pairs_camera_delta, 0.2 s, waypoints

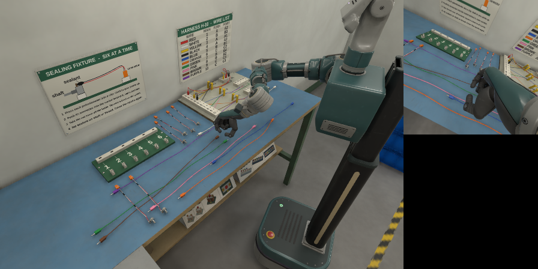R 87 2 1029, -19 87 45, -72 -44 54, 8, tips 18 30 106, 18 64 108, 7 44 75, -10 40 66, -21 39 60. Base. Camera 1608, -1 -76 -65

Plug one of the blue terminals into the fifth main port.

position x=+0 y=+31 z=+29 rotation rx=+0.4 ry=+0.0 rz=+0.0 grip=+1 thumb thumb_x=+0 thumb_y=+0 thumb_z=+0 index index_x=+0 index_y=+0 index_z=+0 middle middle_x=+0 middle_y=+0 middle_z=-1 ring ring_x=+0 ring_y=+0 ring_z=+0 little little_x=-1 little_y=+0 little_z=-1 | base forward=+0 left=+0 turn_left=+0.0
